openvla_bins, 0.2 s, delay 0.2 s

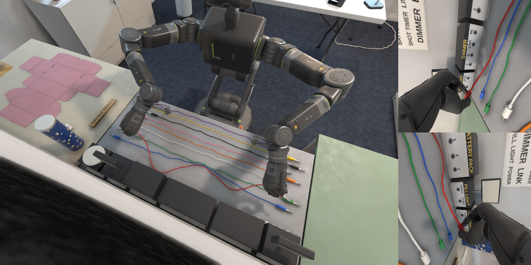R -325 -7 823, -64 29 71, -15 86 -49, 1, tips 15 36 125, 16 59 126, 6 45 64, -10 41 57, -21 41 52. L 298 222 667, 54 73 41, 64 -68 37, 1, tips 15 -36 124, 16 -59 125, 7 -44 65, -10 -41 58, -21 -40 53. Base. Camera 789, -3 -49 -87

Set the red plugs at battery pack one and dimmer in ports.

148 127 121 127 114 105 0 127 127 128 128 129 128 128 128 128 128 128 128 128 129 127 116 116 129 128 141 152 0 128 128 128 128 129 128 128 128 128 128 128 128 128 127 127 128 128 128
